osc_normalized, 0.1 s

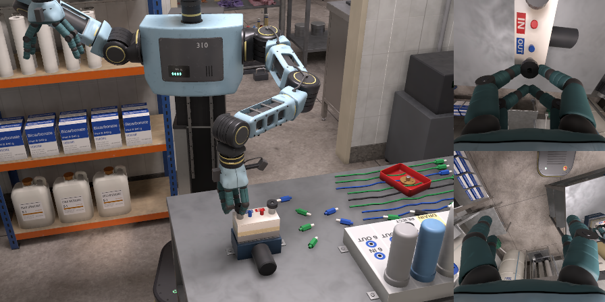R 363 -331 489, 0 0 -100, 0 100 0, 112, tips 19 -66 131, 19 66 131, -19 66 131, -19 -66 131. L 576 135 147, 0 0 -100, 94 33 0, 20, tips 19 18 130, 19 -18 131, -19 -6 128, -19 5 128. Base. Camera 1599 171 908, -86 -4 -50, -3 100 -2

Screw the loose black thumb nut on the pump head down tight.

[0.000, 0.000, 0.000, 0.000, 0.000, 0.000, -1.00, 0.000, 0.000, 0.000, 0.000, 0.000, 0.000, 0.000, 0.000, 0.000, 0.000, 0.000, 0.000, -0.022, 0.006, 0.000, 0.000, 0.000, -0.342, 0.90, 0.000, 0.000, 0.000, 0.000, 0.000, 0.000, 0.000, 0.000, 0.000, 0.000, 0.000, 0.000, 0.000, 0.000, 0.000]
